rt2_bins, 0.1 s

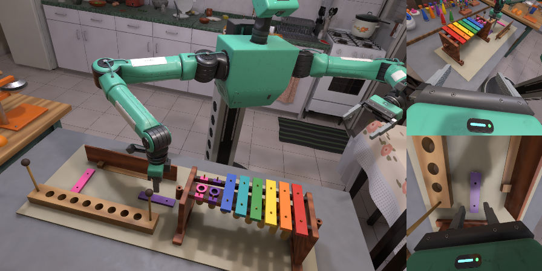R 445 -514 108, 0 0 -100, -95 30 0, 44. L 544 186 358, 6 -81 -59, -100 -7 0, 110. Base. Camera 1070 -603 811, -75 29 -60, 29 95 10

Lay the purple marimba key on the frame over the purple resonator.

0 128 127 114 128 128 115 152 128 128 128 128 128 128 0 128 128 128
